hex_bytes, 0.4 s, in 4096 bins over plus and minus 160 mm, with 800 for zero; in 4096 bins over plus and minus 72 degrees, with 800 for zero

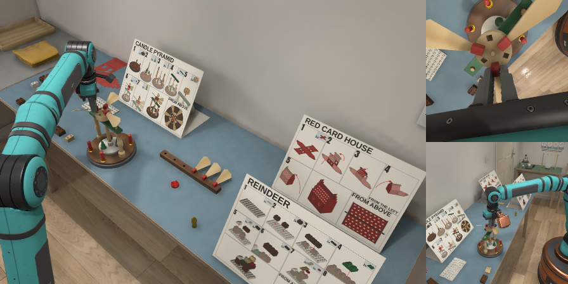R -426 849 1102, -1 100 3, 22 4 -97, 12. Base. Camera 1081, 1 68 74, 100 -1 0

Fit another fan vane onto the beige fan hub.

80680184F800800800FED800800800
